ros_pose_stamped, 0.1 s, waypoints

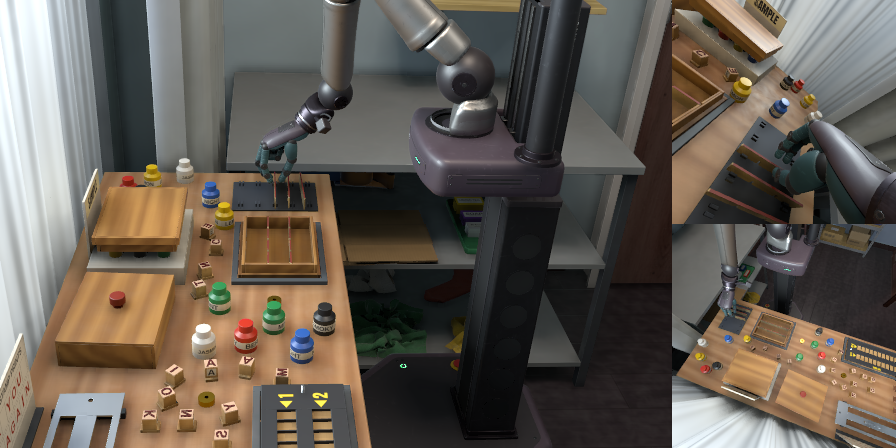R 432 -138 853, 7 0 -100, 100 0 7, 12, tips 15 34 125, 24 60 125, 6 60 125, -10 40 66, -22 39 60. Base. Camera 465 1538 1693, -9 -86 -50, -100 8 5
pose: {position: {x: 0.4321, y: -0.1384, z: 0.8534}, orientation: {x: 0.708, y: 0.706, z: 0.024, w: 0.024}}
gripper: {position: 0.0116}
thumb: {thumb_x: 0.0150, thumb_y: 0.0336, thumb_z: 0.1246}
index: {index_x: 0.0235, index_y: 0.0600, index_z: 0.1255}
middle: {middle_x: 0.0060, middle_y: 0.0603, middle_z: 0.1252}
ring: {ring_x: -0.0098, ring_y: 0.0402, ring_z: 0.0662}
little: {little_x: -0.0216, little_y: 0.0387, little_z: 0.0598}
base: {forward: 0.0000, left: 0.0000, turn_left: 0.000}

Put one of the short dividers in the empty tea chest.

pose: {position: {x: 0.4329, y: -0.1378, z: 0.8409}, orientation: {x: 0.707, y: 0.706, z: 0.027, w: 0.025}}
gripper: {position: 0.0122}
thumb: {thumb_x: 0.0150, thumb_y: 0.0333, thumb_z: 0.1248}
index: {index_x: 0.0236, index_y: 0.0598, index_z: 0.1255}
middle: {middle_x: 0.0069, middle_y: 0.0610, middle_z: 0.1255}
ring: {ring_x: -0.0098, ring_y: 0.0403, ring_z: 0.0656}
little: {little_x: -0.0212, little_y: 0.0392, little_z: 0.0595}
base: {forward: 0.0002, left: -0.0001, turn_left: 0.000}
